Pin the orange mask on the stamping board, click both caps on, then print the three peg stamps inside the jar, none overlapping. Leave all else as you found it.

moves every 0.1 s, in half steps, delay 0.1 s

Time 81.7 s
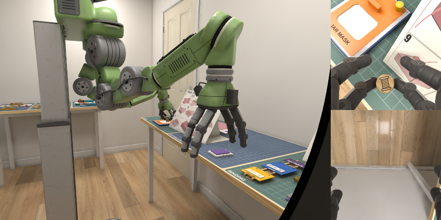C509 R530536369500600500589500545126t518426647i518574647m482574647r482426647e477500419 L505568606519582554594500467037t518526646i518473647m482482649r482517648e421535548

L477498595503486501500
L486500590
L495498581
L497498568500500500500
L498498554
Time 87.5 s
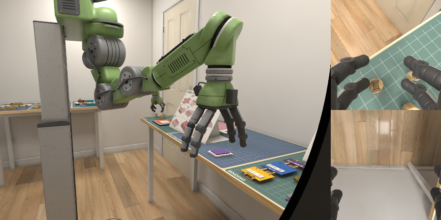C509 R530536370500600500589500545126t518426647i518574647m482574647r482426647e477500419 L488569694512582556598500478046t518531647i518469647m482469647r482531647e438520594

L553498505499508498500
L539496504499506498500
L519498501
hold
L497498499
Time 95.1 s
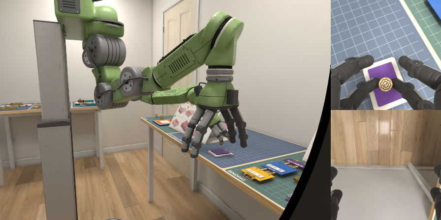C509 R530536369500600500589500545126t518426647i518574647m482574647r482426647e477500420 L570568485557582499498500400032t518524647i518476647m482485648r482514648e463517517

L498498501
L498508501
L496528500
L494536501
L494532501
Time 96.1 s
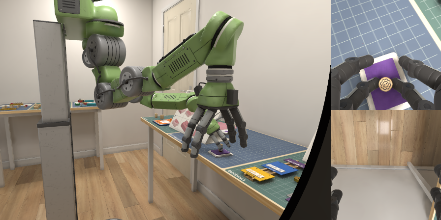C509 R530536369500600500589500545126t518426647i518574647m482574647r482426647e477500419 L570577485558582499498500400032t518524647i518476647m482485648r482514648e463519517

L497506502
hold
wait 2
L497496502
L495486503
L494464506
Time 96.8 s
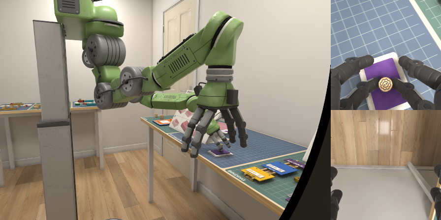C509 R530536369500600500589500545126t518426647i518574647m482574647r482426647e477500419 L570577485558582499498500400032t518524647i518476647m482485648r482514648e463519517

L487446514500498500500
L467456539500488500500
L448476566500476500500
L436490582500472500500
L434496587500472500500
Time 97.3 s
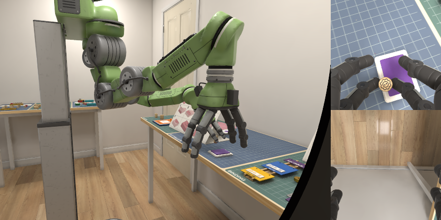C509 R530536369500600500589500545126t518426647i518574647m482574647r482426647e477500419 L564568493557582504507500400032t518524647i518476647m482485648r482514648e456522521

L437500588501472502500
L440500589501472502500
L444502593501470502500
L448502596503470501500
L449500597503470501500
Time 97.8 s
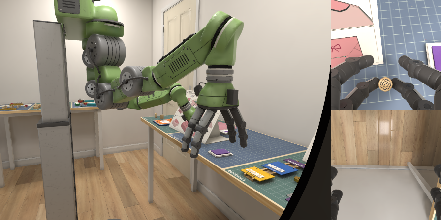C509 R530536369500600500589500545126t518426647i518574647m482574647r482426647e477500419 L547568518555582518532499405032t518524647i518476647m482485648r482514648e441531531

L451500596500472500500
L451500596500472500500
L452500598501470502500
L452500598501470502500
L452500598503472501500
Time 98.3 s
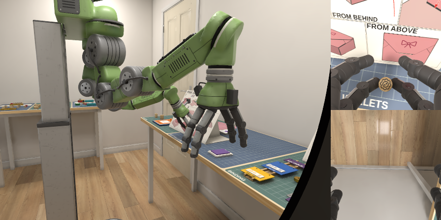C509 R530536370500600500589500545126t518426647i518574647m482574647r482426647e477500419 L534568544548582531556499417032t518524647i518476647m482485648r482514648e430534538

L452500598503472501500
L450500599500470500500
L452500598500470500500
L452500598501472502500
L452498598503472501500
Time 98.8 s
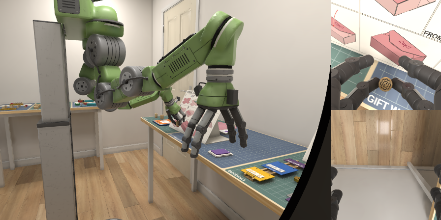C509 R530536369500600500589500545126t518426647i518574647m482574647r482426647e478500419 L521568571538582543575499434032t518524647i518476647m482485648r482514648e422536543

L452498598503470501500
L452500598500470500500
L451500596500472500500
L452500595501472502500
L455500596503472501500
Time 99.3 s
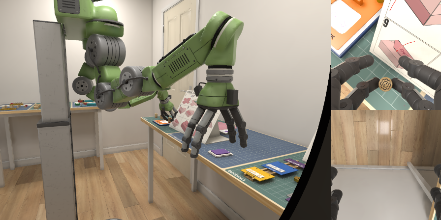C509 R530536369500600500589500545126t518426647i518574647m482574647r482426647e478500419 L508568597526582551590499456032t518524647i518476647m482485648r482514648e420536547

L464500600502476499500
L478498604500480500500
L495498601
L510498595
L516498583502502499500
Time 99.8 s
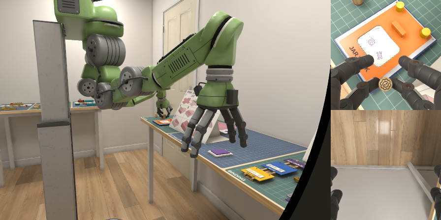C509 R530536369500600500589500545126t518426647i518574647m482574647r482426647e478500419 L501568625515582555597500474032t518524647i518476647m482485648r482514648e426535555

L518498570502504499500
L514498554
L511498540
L505498522502502499500
hold
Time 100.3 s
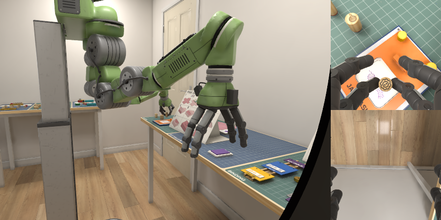C509 R530536370500600500589500545126t518426647i518574647m482574647r482426647e478500419 L505568642515582555596500473032t518524647i518476647m482485648r482514648e434532564

hold
hold
hold
L500522500
L500540500
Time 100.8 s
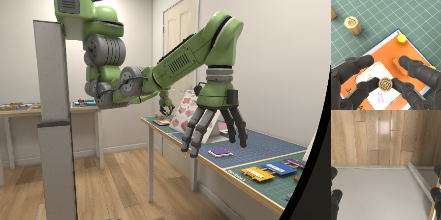C509 R530536369500600500589500545126t518426647i518574647m482574647r482426647e477500419 L505568643516582555596500473032t518524647i518476647m482485648r482514648e434532565

L498540501
L498530501
L497520499
L497510499
hold
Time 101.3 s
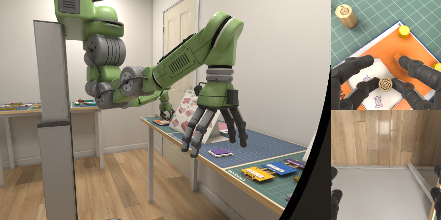C509 R530536370500600500589500545126t518426647i518574647m482574647r482426647e478500419 L506577643516582555596500473032t518524647i518476647m482485648r482514648e433535564

hold
L497512502
L497518502
L497486499
L497450502
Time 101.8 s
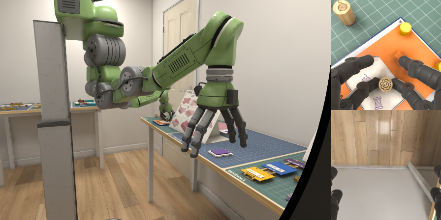C509 R530536369500600500589500545126t518426647i518574647m482574647r482426647e478500419 L506579643516582555596500473032t518524647i518476647m482485648r482514648e433535564

L495440512
L491454528
L486476556
L482492583
L483500597
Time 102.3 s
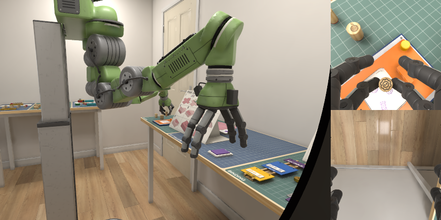C509 R530536369500600500589500545126t518426647i518574647m482574647r482426647e478500419 L504568649516582555596500473032t518524647i518476647m482485648r482514648e435531568

L486498602
L489498600
L491498599
L493500598
L493504593
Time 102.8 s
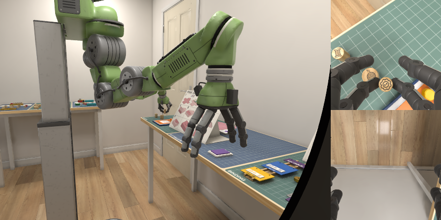C509 R530536370500600500589500545126t518426647i518574647m482574647r482426647e477500419 L501568676515582555596500473032t518524647i518476647m482485648r482514648e440524585

L494522575
L495540553
L497548527
L498546508
L499538498
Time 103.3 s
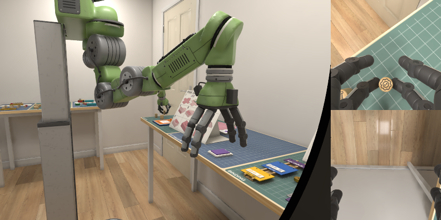C509 R530536370500600500589500545126t518426647i518574647m482574647r482426647e477500419 L500575694516582555596500473032t518524647i518476647m482485648r482514648e445516598

L499524498
L499512498
hold
L497502499
hold
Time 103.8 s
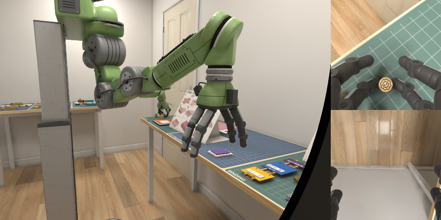C509 R530536370500600500589500545126t518426647i518574647m482574647r482426647e477500419 L500581694516582555596500472032t518524647i518476647m482485648r482514648e445517599

Lm500492500r500508500
Lm500493499r500507499
hold
Lm500493499r500508499
Lm500494500
Lm500496500
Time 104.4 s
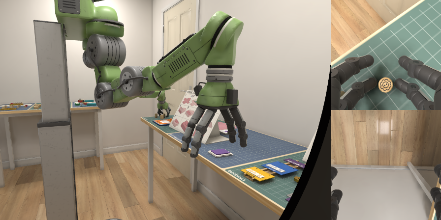C509 R530536370500600500589500545126t518426647i518574647m482574647r482426647e477500419 L500582694516582555596500472032t518524647i518476647m482478647r482522647e445517599

hold
Lm500499499
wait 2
L497474499t500506500i500494500m500496500r500504500
L496446497t500511500i500489500m500490500r500509500
L491426489t500512500i500487500m500489500r500511500
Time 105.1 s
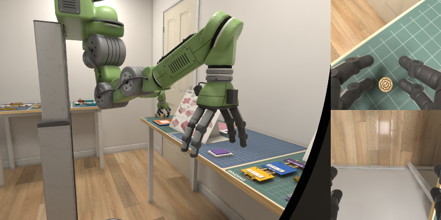C509 R530536370500600500589500545126t518426647i518574647m482574647r482426647e477500419 L500580694516582555596500472035t518526647i518475647m482473647r482527647e445517598

L483420478i500491500
L468426459t500504500
L453440441
L450450434
L452456440
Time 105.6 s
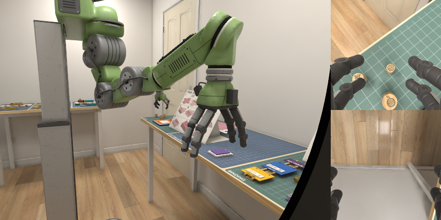C509 R530536370500600500589500545126t518426647i518574647m482574647r482426647e477500419 L494561686516581556596500472059t518538647i518462647m482463646r482538647e438521590

L459464447
L464470456
L472476465
L478482473
L487492484
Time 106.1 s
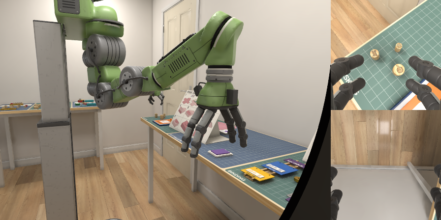C509 R530536370500600500589500545126t518426647i518574647m482574647r482426647e478500419 L484551672516581556596500472060t518538647i518462647m482462646r482538647e430525579

hold
L498500501
hold
hold
hold
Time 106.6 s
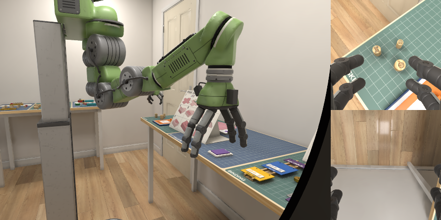C509 R530536370500600500589500545126t518426647i518574647m482574647r482426647e478500419 L483550670516582555596500472060t518538647i518462647m482462646r482538647e429525577

hold
hold
hold
hold
hold
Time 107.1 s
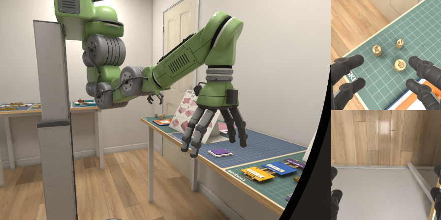C509 R530536370500600500589500545126t518426647i518574647m482574647r482426647e478500419 L483550670516582555596500473060t518538647i518462647m482462646r482538647e429525577

hold
hold
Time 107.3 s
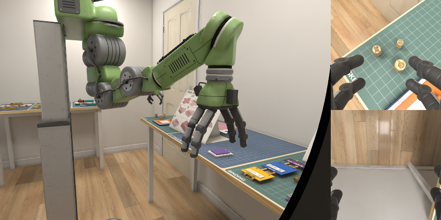C509 R530536370500600500589500545126t518426647i518574647m482574647r482426647e478500419 L483550670516582555596500473060t518538647i518462647m482462646r482538647e429525577

hold
hold
hold
hold
hold
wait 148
done
